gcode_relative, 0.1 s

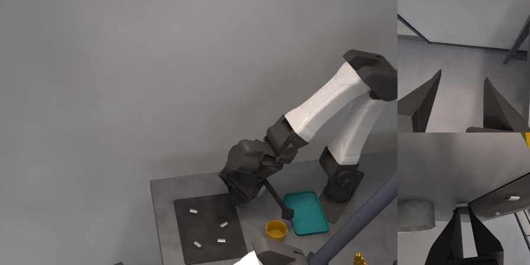R 260 -134 865, 60 6 -79, -9 100 1, 17. L 301 335 966, 68 -24 -69, -63 -67 -39, 75. Camera -229 838 2112, 38 -62 -68, -85 -52 0

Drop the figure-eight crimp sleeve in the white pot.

T1 G91 G1 X-1.2 Y-1.8 Z-1.9 A-0.3 B0.2 C0.0 S0.0
